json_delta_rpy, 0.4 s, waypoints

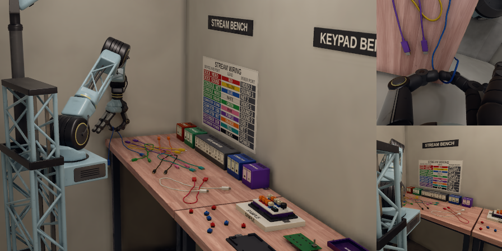R 606 592 65, -4 1 -100, -100 1 4, 0, tips 0 -12 159, 30 125 157, 0 7 161, -30 119 162. Base. Camera -902 -2157 818, 57 79 -23, 81 -59 1

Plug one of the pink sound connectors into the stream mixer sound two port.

{"arm": {"position": {"x": -9.2, "y": -18.0, "z": 58.0}, "rotation": {"roll": -0.5, "pitch": 0.3, "yaw": -0.9}, "thumb": {"thumb_x": 0.0, "thumb_y": 6.9, "thumb_z": -0.4}, "index": {"index_x": 0.0, "index_y": 0.6, "index_z": -0.4}, "middle": {"middle_x": 0.0, "middle_y": -3.8, "middle_z": -0.9}, "ring": {"ring_x": 0.0, "ring_y": 5.6, "ring_z": -5.6}}, "base": {"forward": -0.1, "left": 0.0, "turn_left": 0.0}}
